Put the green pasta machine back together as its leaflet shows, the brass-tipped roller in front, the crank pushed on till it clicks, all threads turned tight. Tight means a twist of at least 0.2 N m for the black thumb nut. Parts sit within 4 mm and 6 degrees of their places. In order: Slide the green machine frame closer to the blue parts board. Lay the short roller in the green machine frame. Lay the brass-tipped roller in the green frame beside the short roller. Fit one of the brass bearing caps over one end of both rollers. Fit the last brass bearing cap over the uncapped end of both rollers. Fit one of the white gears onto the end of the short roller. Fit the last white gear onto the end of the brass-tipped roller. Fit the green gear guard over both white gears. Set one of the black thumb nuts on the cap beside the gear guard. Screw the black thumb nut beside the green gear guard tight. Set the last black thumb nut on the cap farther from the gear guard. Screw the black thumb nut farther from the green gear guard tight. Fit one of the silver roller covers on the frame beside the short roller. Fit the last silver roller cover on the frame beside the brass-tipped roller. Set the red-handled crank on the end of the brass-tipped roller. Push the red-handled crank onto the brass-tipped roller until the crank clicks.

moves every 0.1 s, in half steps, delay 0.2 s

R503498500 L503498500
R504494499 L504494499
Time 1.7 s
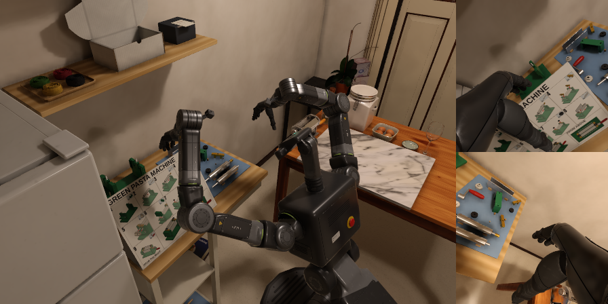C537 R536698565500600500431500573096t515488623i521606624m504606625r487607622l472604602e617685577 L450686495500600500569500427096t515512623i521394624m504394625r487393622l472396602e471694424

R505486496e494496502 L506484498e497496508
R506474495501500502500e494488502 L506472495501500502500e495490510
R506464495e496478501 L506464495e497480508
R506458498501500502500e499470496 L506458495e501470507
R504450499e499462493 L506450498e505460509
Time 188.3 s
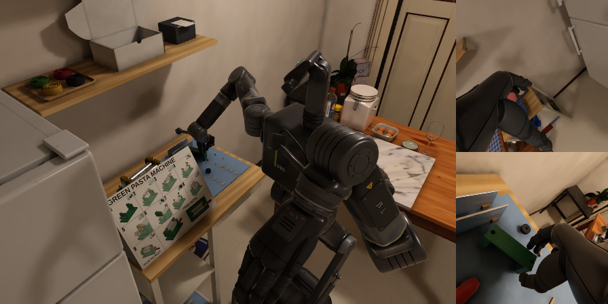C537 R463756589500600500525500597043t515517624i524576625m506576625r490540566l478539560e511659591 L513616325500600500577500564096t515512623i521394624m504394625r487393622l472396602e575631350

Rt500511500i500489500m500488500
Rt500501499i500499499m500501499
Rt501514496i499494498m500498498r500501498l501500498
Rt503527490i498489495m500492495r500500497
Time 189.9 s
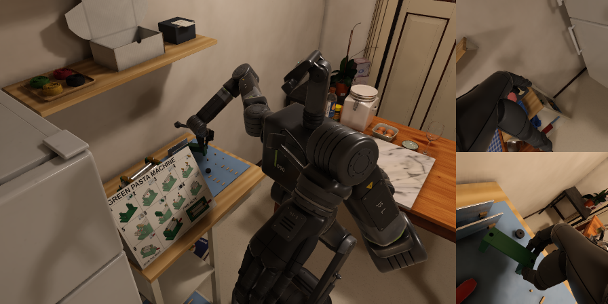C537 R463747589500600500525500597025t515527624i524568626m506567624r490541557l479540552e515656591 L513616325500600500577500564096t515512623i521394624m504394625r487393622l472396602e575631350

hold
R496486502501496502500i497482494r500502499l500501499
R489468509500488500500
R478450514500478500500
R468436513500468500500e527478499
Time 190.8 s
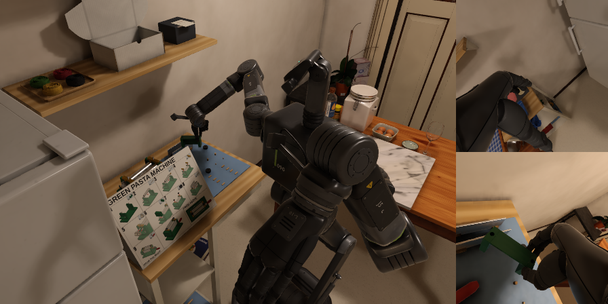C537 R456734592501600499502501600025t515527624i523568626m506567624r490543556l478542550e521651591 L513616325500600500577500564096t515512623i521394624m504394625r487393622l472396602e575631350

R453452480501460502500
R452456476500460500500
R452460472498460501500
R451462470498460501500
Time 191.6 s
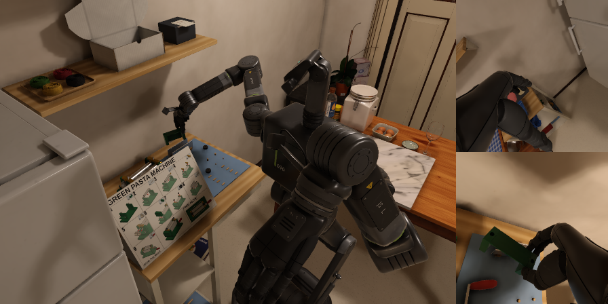C537 R437718583502600499449502586025t515527624i523568626m506567624r490543556l478542550e520646591 L513616325500600500577500564096t515512623i521394624m504394625r487393622l472396602e575631350

R452476458496460502500
R452478458498460501500
R453478455498460501500
R452480454496462502500
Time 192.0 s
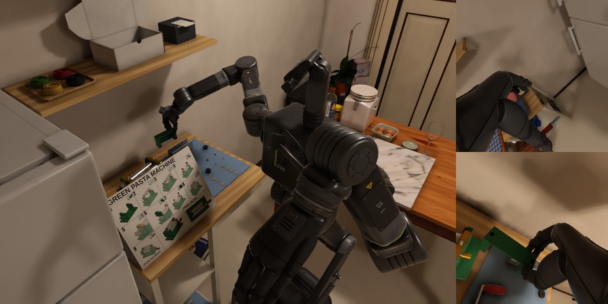C537 R427713576501600497427503569025t515527624i523568626m506567624r490543556l478542550e517647590 L513616325500600500577500564096t515512623i521394624m504394625r487393622l472396602e575631350

R452482454496460502500
R453486453497460504500e469516497
R452486451497460504500
R452486451496462502500
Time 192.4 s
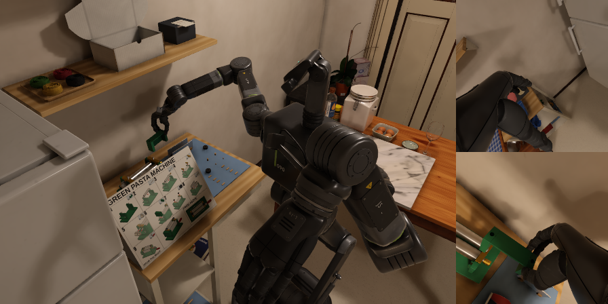C537 R418710567502600496411503546025t515527624i523568626m506567624r490543556l478542550e511647590 L513616325500600500577500564096t515512623i521394624m504394625r487393622l472396602e575631350

R452488451498460501500
R453490448498460501500
R454494450496460502500
R454494450496462502500
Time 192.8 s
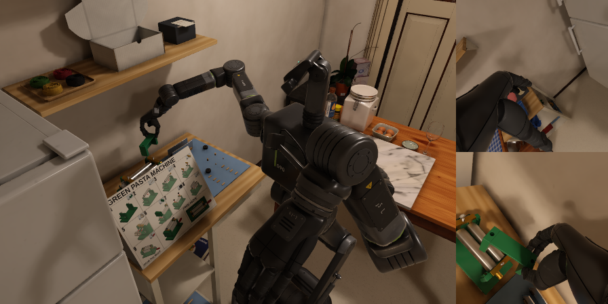C537 R408709557502600495402503520025t515527624i523568626m506567624r490543556l478542550e503650589 L513616325500600500577500564096t515512623i521394624m504394625r487393622l472396602e575631350

R454496450497462504500
R456498449497460504500
R456500449496460502500
R456500449498460501500
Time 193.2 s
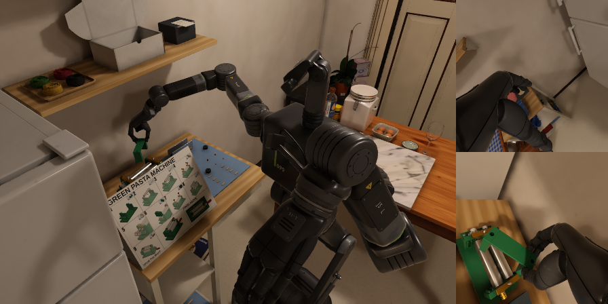C537 R399708547503600494400502493025t515527624i523568626m506567624r490543556l478542550e494652586 L513616325500600500577500564096t515512623i521394624m504394625r487393622l472396602e575631350

R457504451498460501500
R459506450496460502500
R460508452496462502500
R462510452499462503500
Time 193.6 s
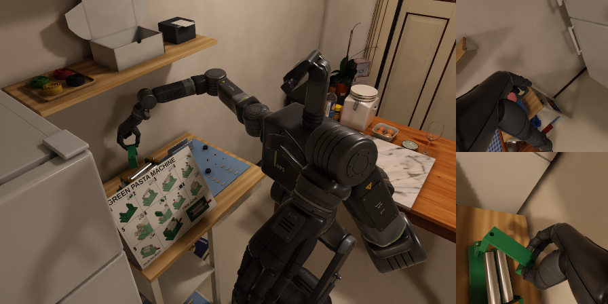C537 R390710538504600494406502465025t515527624i523568626m506567624r490543556l478542550e483656581 L513616325500600500577500564096t515512623i521394624m504394625r487393622l472396602e575631350

R463514454499460503500t503530489i499481494
R464516456498460501500
R466520459498460501500
R470524462499460503500
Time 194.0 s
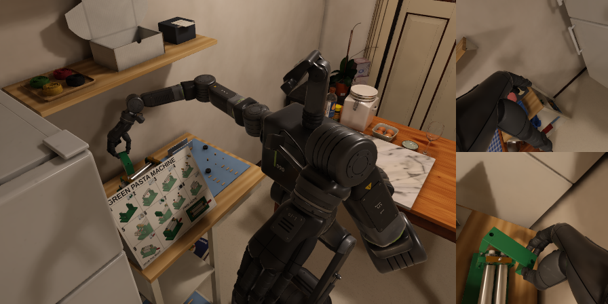C537 R382713528505600494419500442025t515527624i524568626m506567624r490543556l478542550e472659574 L513616325500600500577500564096t515512623i521394624m504394625r487393622l472396602e575631350

R473530464499460503500
R479534470499462503500
R486536478498466501500
R494532489499474503500
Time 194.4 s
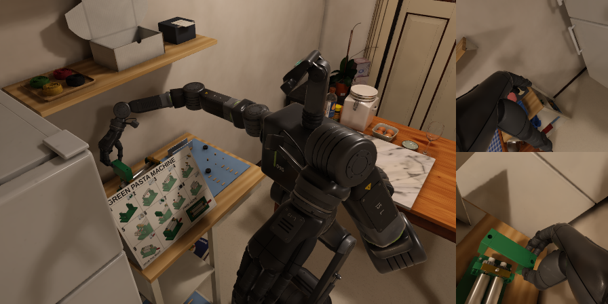C537 R375718521506600494438499422025t513527624i525567626m506567624r490543556l478542550e461663564 L513616325500600500577500564096t515512623i521394624m504394625r487393622l472396602e575631350

R500522496499484503500t506531488
hold
R503498501500498500500
hold
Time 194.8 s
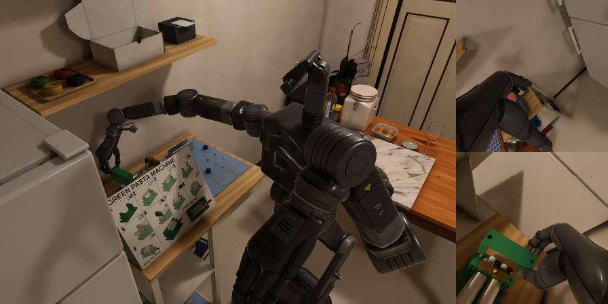C537 R373725519505600495451498413025t514527624i525567626m506567624r490543556l478542550e456667556 L512616324501600500577500564096t515512623i521394624m504394625r487393622l472396602e575631350

hold
hold
R504500500502502499500
R503504501
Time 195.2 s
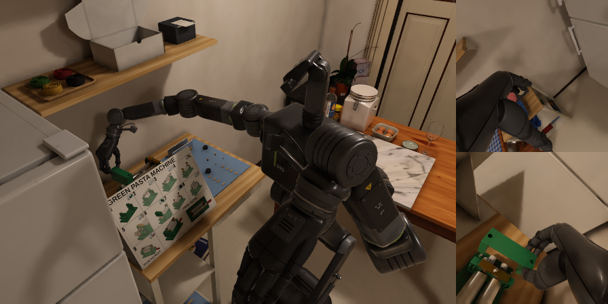C537 R373725519505600495452498413025t514527624i525567626m506567624r490543556l478542550e455667555 L513616324500600500577500564096t515512623i521394624m504394625r487393622l472396602e575631350

R504506503502502499500
R504506503502502499500
R505506502502502499500
R505506502
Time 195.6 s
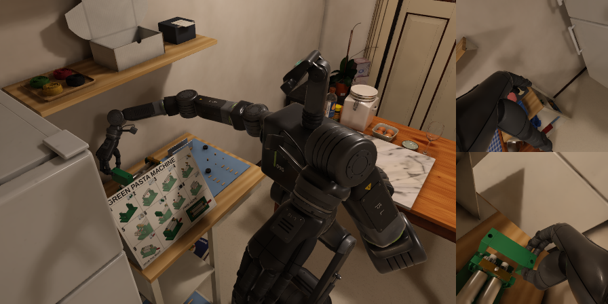C537 R373727519506600496450499413025t514527624i525567626m506567624r490543556l478542550e455668555 L513616325500600500577500564096t515512623i521394624m504394625r487393622l472396602e575631350

R504506503500502500500
R503506501
R503508501
R504508498
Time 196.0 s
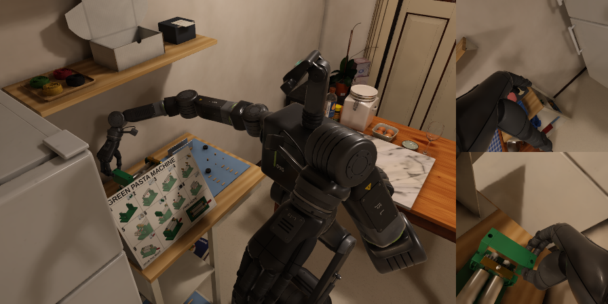C537 R374729520506600496449500414025t514527624i525567626m506567624r490543556l478542550e455668555 L513616324500600500577500564096t515512623i521394624m504394625r487393622l472396602e575631350

R504508500
R504508498t506531488i496482493m500487495
R503508501
R502508499e497498495
